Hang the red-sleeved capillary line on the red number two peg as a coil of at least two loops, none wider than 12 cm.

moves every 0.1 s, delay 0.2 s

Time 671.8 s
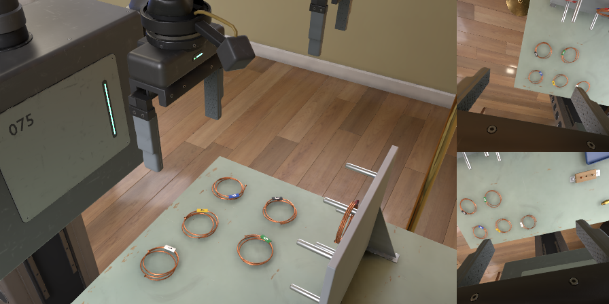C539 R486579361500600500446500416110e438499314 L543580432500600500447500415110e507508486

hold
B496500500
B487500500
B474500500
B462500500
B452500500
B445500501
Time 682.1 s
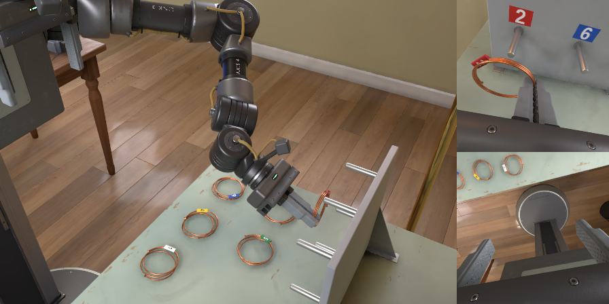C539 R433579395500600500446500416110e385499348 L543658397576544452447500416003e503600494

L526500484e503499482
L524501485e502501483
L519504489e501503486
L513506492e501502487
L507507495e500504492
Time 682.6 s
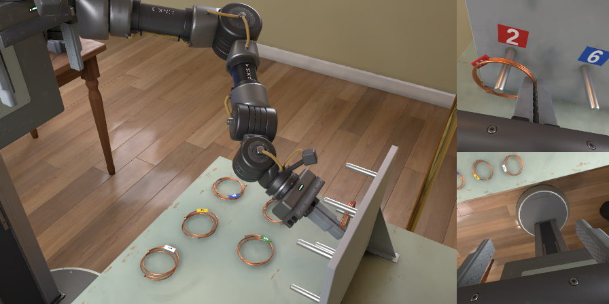C539 R433579395500600500446500416110e385499348 L555659390576544452447500415003e504600486

L504507497e499506496
L501505500e499504499
Le500500499
hold
hold
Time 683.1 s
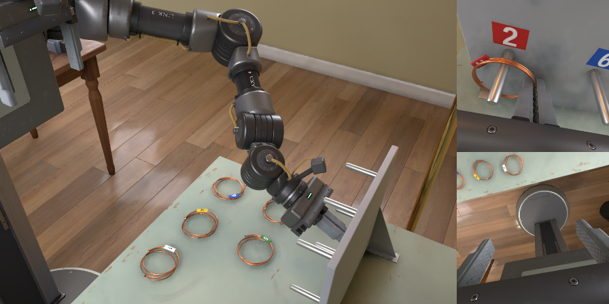C539 R433579395500600500446500416110e385499348 L557662389576544452447500415003e504601483

L500500500499500500520
hold
L500501500500500500500
hold
hold
L495499503
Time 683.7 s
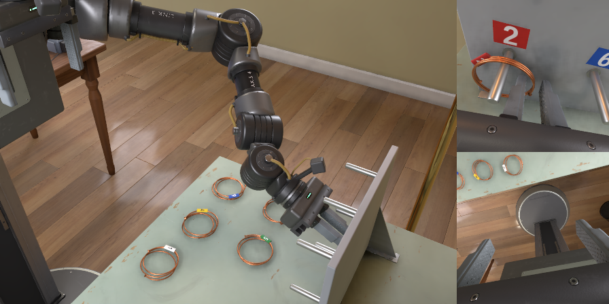C539 R433579395500600500446500416110e385499348 L557662389576544452447500416023e504602483

L488499508
L479500514
L471500518e498498519
L465496521e498495522
L462490523e497494525
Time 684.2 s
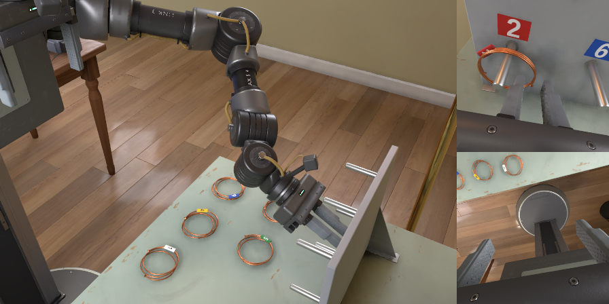C539 R433579395500600500446500416110e385499348 L551662393576544452447500416023e503601489

L466488522e497494522
L475489516
L487493508
hold
L499500500
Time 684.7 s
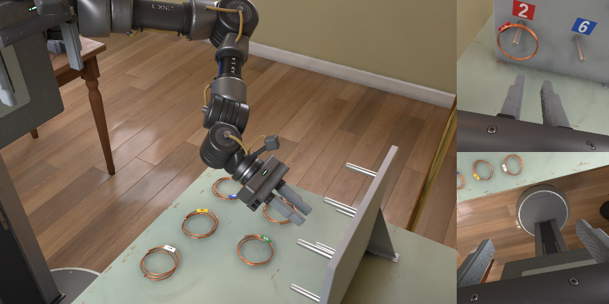C539 R433579395500600500446500416110e385499348 L536657403576544452446500416023e502599498

hold
hold
hold
hold
hold
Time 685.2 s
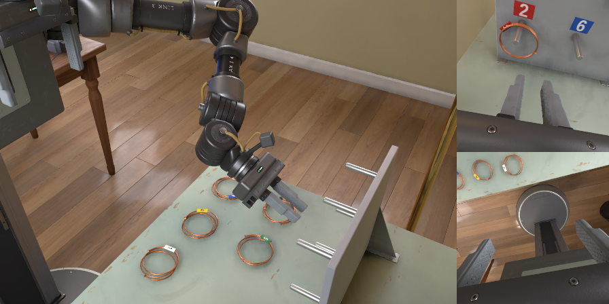C539 R433579395500600500446500416110e385499348 L535657403576544452447500415023e502599498

hold
hold
hold
hold
hold
